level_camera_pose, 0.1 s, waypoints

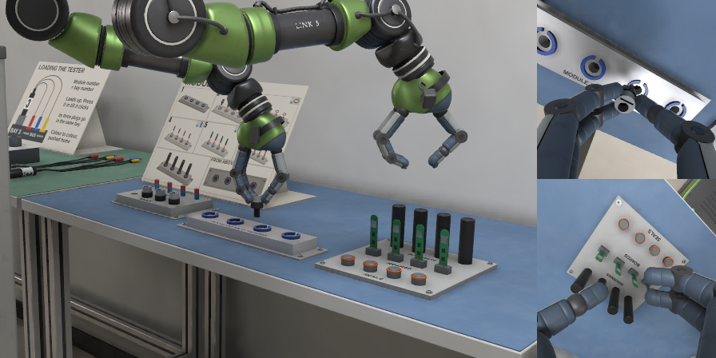R 236 205 1148, 0 100 0, -100 0 -4, 32, tips 0 -25 129, 12 24 131, -12 24 131. L -14 301 1363, -4 100 1, 95 4 -32, 11, tips 0 16 145, 12 -12 147, -12 -13 147. Base. Camera 388, 0 20 98, 100 -2 0
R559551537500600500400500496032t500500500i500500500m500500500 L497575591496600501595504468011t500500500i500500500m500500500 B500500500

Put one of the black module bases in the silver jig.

R559551537500600500400500496033i500501500m500501500 L512577576496600500595504468000t500493497i500507497m500506498
